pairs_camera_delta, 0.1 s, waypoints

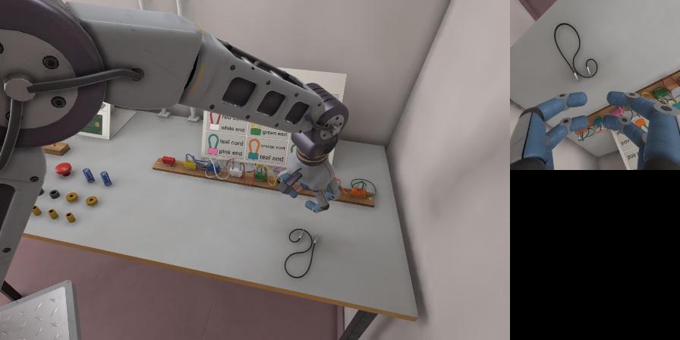R 120 63 670, 8 61 79, -72 -51 47, 24, tips 18 -17 131, 18 23 131, -18 18 131, -18 -18 130. Camera 622, 3 -74 -67

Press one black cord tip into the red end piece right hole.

position x=+33 y=+20 z=-10 rotation rx=-7.1 ry=-15.6 rz=-10.3 grip=-3 thumb thumb_x=+0 thumb_y=+0 thumb_z=+0 index index_x=+0 index_y=-3 index_z=+0 middle middle_x=+0 middle_y=+0 middle_z=+0 ring ring_x=+0 ring_y=+0 ring_z=+0
